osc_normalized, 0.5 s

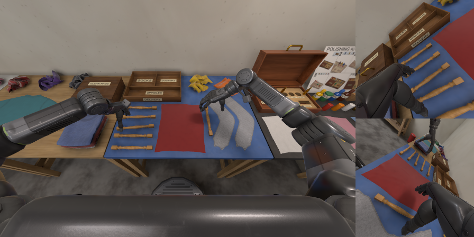R 489 -191 113, 0 0 -100, 1 100 0, 96, tips 15 -12 123, 21 106 124, 4 106 125, -13 107 122, -28 104 102. L 411 275 113, -21 -2 -98, -98 -4 21, 96, tips 15 12 123, 21 -106 124, 4 -106 125, -13 -107 122, -28 -104 102. Base. Head 0 54. Camera 67 0 623, 58 0 -82, 0 -100 0

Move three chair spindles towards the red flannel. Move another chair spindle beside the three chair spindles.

[-0.001, -0.002, 0.000, 0.000, 0.000, 0.000, -1.00, 0.000, 0.000, 0.000, 0.000, 0.000, 0.000, 0.000, 0.000, 0.000, 0.000, 0.000, 0.000, 0.000, 0.000, 0.000, -0.014, -0.131, -0.094, 0.020, -0.016, -0.066, -1.00, 0.000, 0.000, 0.000, 0.000, 0.000, 0.000, 0.000, 0.000, 0.000, 0.000, 0.000, 0.000, 0.000, 0.000, 0.000, 0.000, 0.000, 0.000, 0.000, 0.000]
